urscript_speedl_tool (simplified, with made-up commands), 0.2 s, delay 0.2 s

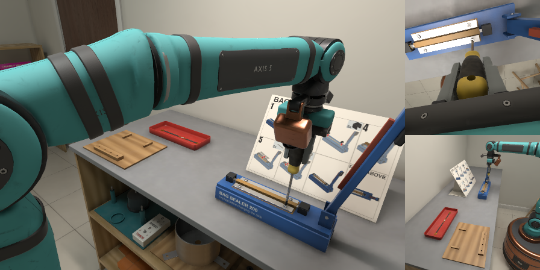R 232 294 524, 0 100 0, 80 0 -60, 33. Base. Camera 518, 1 42 91, 100 -2 0

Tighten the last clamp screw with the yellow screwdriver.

speedl(in_tool([0.000, 0.000, 0.007, -0.01, 0.00, -2.02]), a=5)
rq_move(202)
set_base([0.000, 0.000, 0.00])
